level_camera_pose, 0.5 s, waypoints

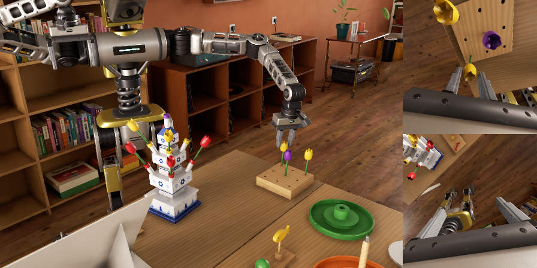R -420 269 1215, 0 100 0, -94 0 -33, 110. L 293 611 1290, -9 99 13, -96 -6 -26, 35. Base. Camera 1505, -1 40 92, 100 3 0
R395567554500600500406500467110 L573653572491599513404494474035 B500500500

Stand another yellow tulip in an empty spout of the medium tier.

L573659572491599512404494474035
